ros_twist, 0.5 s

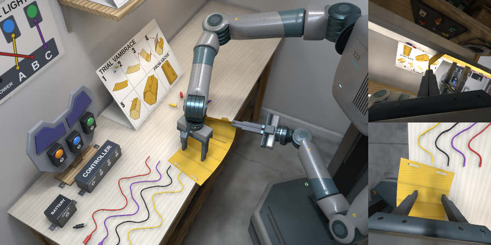R 612 -140 13, 0 0 -100, 66 -75 0, 79. L 431 -191 79, 81 -58 -10, 46 73 -51, 0. Base. Camera 832 626 1090, -15 -65 -75, -97 23 0

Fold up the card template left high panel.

right_twist: {linear: {x: -0.001, y: 0.000, z: 0.002}, angular: {x: 0.00, y: 0.00, z: 0.00}}
right_gripper: {position: 0.079}
left_twist: {linear: {x: -0.002, y: 0.001, z: 0.000}, angular: {x: 0.01, y: -0.01, z: 0.01}}
left_gripper: {position: 0.026}
cmd_vel: {linear: {x: 0.000, y: 0.000}, angular: {z: 0.000}}
